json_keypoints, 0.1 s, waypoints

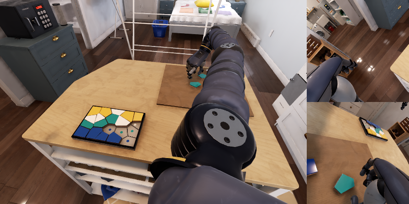R 208 -748 53, 0 0 -100, 39 92 0, 32, tips 15 14 108, 16 79 109, 6 44 74, -10 40 66, -21 40 59. L 610 -9 232, 0 0 -100, -100 0 0, 96, tips 15 12 123, 21 -106 124, 4 -106 125, -13 -107 122, -28 -104 102. Base. Head -61 44. Camera 90 -72 497, 35 -63 -70, -88 -48 0
{"right": {"points": [207.7, -748.4, 173.4, 197.8, -772.0, 53.3, 218.0, -724.2, 53.5], "thumb": [15.4, 14.5, 108.3], "index": [15.6, 79.0, 108.5], "middle": [6.4, 43.8, 74.3], "ring": [-10.2, 40.2, 65.9], "little": [-21.4, 39.5, 59.1]}, "left": {"points": [609.8, -9.1, 352.0, 552.4, -8.9, 231.7, 668.4, -8.4, 232.3], "thumb": [15.1, 12.0, 123.1], "index": [21.1, -105.7, 124.2], "middle": [4.0, -106.2, 125.3], "ring": [-12.5, -106.9, 121.5], "little": [-28.1, -104.4, 102.2]}, "base": [0.0, 0.0, 0.000], "head": [-1.067, 0.772]}

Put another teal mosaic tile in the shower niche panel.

{"right": {"points": [190.0, -735.8, 148.4, 179.4, -759.6, 28.4, 199.6, -711.2, 28.4], "thumb": [15.4, 14.5, 108.2], "index": [15.2, 79.0, 108.4], "middle": [6.5, 43.9, 73.2], "ring": [-10.3, 40.9, 65.0], "little": [-21.1, 39.5, 59.1]}, "left": {"points": [609.6, -9.0, 352.4, 552.2, -8.8, 232.1, 668.2, -8.3, 232.7]}, "head": [-1.065, 0.772]}
